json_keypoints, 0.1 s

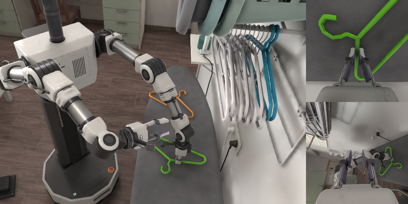R 734 37 1348, 15 97 -19, 43 -24 -87, 30. L 685 244 894, 0 0 -100, -67 74 0, 9. Camera 1129 -423 2043, -51 51 -69, 66 74 6
{"right": {"points": [716.7, -79.7, 1371.0, 723.5, 42.7, 1369.7, 745.1, 30.7, 1325.9]}, "left": {"points": [685.6, 244.0, 1013.7, 675.7, 254.3, 893.7, 695.0, 233.2, 893.7]}}

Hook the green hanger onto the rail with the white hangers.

{"right": {"points": [716.7, -79.7, 1370.9, 723.5, 42.7, 1369.7, 745.2, 30.7, 1325.8]}, "left": {"points": [677.1, 250.3, 1014.5, 668.8, 256.0, 894.5, 684.7, 243.8, 894.5]}}
